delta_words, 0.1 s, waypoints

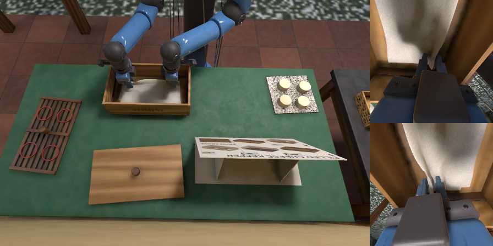R -247 810 548, 0 100 10, -1 10 -100, 22. L -48 807 550, -1 100 9, 1 -9 100, 22. Base. Camera 847, 1 92 39, 100 -1 0

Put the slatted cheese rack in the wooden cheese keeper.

R up 30 near 10 tipnear 9 cw 2 L up 30 near 10 tipnear 9 ccw 1 B500500500
